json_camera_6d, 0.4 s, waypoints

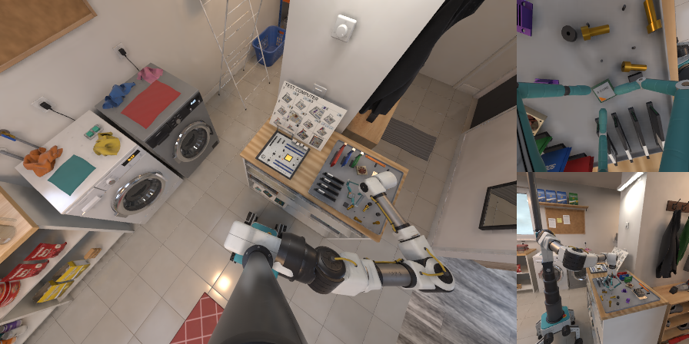R 574 145 1059, 1 36 93, -100 9 -3, 45, tips 0 -29 168, 25 14 167, -25 14 168. Base. Camera 1061, -1 -36 -93
{"arm": {"position": [0.574, 0.145, 1.059], "rotation": [0.090, 0.930, -0.356, -0.996, 0.086, -0.026], "gripper": 0.045, "thumb": [0.000, -0.029, 0.168], "index": [0.025, 0.014, 0.167], "middle": [-0.025, 0.014, 0.168]}, "base": [0.000, 0.000, 0.000]}

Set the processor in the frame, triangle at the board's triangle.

{"arm": {"position": [0.573, 0.154, 1.079], "rotation": [0.090, 0.930, -0.356, -0.996, 0.087, -0.025], "gripper": 0.044, "thumb": [0.000, -0.029, 0.168], "index": [0.024, 0.014, 0.167], "middle": [-0.025, 0.014, 0.167]}, "base": [0.000, 0.000, 0.000]}
